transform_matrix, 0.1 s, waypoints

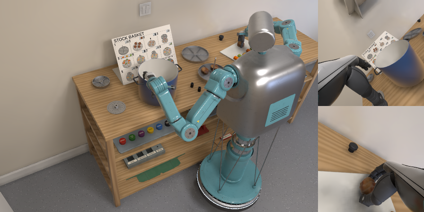R 634 -462 871, 0 0 -100, 87 -50 0, 50, tips 15 11 125, 21 74 126, 4 76 125. L 292 520 1092, 34 -6 -94, -92 16 -34, 96, tips 15 12 123, 21 -106 124, 4 -106 125. Base. Camera -748 1096 2128, 61 -37 -70, -50 -87 3
right matrix: 0.501 0.865 0.003 0.634 0.865 -0.501 -0.005 -0.462 -0.002 0.005 -1.000 0.871; gripper: 0.050; thumb: 0.015 0.011 0.125; index: 0.021 0.074 0.126; middle: 0.004 0.076 0.125
left matrix: -0.174 -0.925 0.338 0.292 -0.985 0.163 -0.061 0.520 0.001 -0.343 -0.939 1.092; gripper: 0.096; thumb: 0.015 0.012 0.123; index: 0.021 -0.106 0.124; middle: 0.004 -0.106 0.125
base: 0.000 0.000 0.000

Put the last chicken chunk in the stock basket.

right matrix: 0.505 0.863 0.002 0.633 0.863 -0.505 0.000 -0.462 0.001 0.002 -1.000 0.871; gripper: 0.033; thumb: 0.016 0.023 0.123; index: 0.020 0.069 0.124; middle: 0.004 0.073 0.124
left matrix: -0.173 -0.927 0.333 0.293 -0.985 0.162 -0.060 0.520 0.002 -0.339 -0.941 1.092
